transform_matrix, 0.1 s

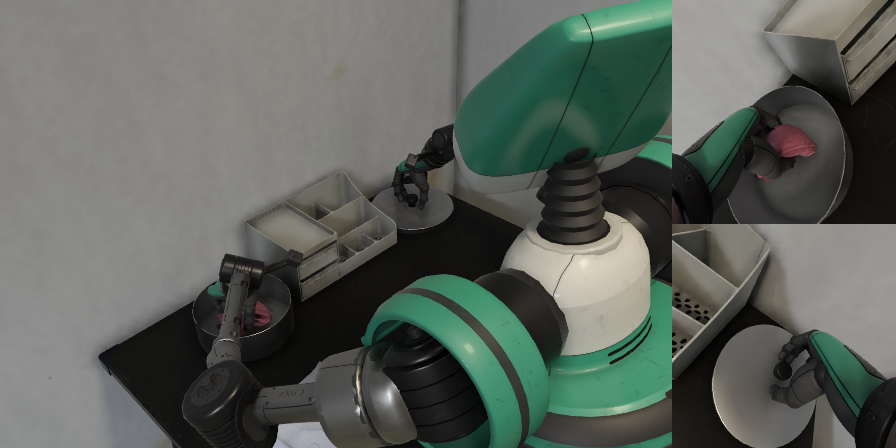R 695 -400 767, -2 1 -100, 100 -1 -2, 43, tips 15 18 124, 24 76 125, 6 76 125, -10 40 66, -21 39 59. L 646 114 763, -1 0 -100, -97 25 1, 17, tips 15 -30 124, 24 -63 125, 6 -61 125, -10 -41 65, -21 -40 58. Base. Camera -272 590 1679, 64 -50 -57, -65 -75 -7
right matrix: 0.010 1.000 -0.024 0.695 1.000 -0.009 0.014 -0.400 0.014 -0.024 -1.000 0.767; gripper: 0.043; thumb: 0.015 0.018 0.124; index: 0.024 0.076 0.125; middle: 0.006 0.076 0.125; ring: -0.010 0.040 0.066; little: -0.021 0.039 0.059
left matrix: -0.249 -0.969 -0.006 0.646 -0.969 0.249 0.002 0.114 0.000 0.006 -1.000 0.763; gripper: 0.017; thumb: 0.015 -0.030 0.124; index: 0.024 -0.063 0.125; middle: 0.006 -0.061 0.125; ring: -0.010 -0.041 0.065; little: -0.021 -0.040 0.058
base: 0.000 0.000 0.000

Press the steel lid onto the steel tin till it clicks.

right gripper: 0.025; thumb: 0.015 0.030 0.124; index: 0.024 0.065 0.125; middle: 0.006 0.066 0.125
left matrix: -0.249 -0.969 -0.006 0.646 -0.969 0.249 0.002 0.114 0.000 0.006 -1.000 0.764; gripper: 0.038; thumb: 0.015 -0.016 0.126; index: 0.024 -0.078 0.127; middle: 0.006 -0.077 0.127; ring: -0.010 -0.040 0.066; little: -0.021 -0.040 0.059
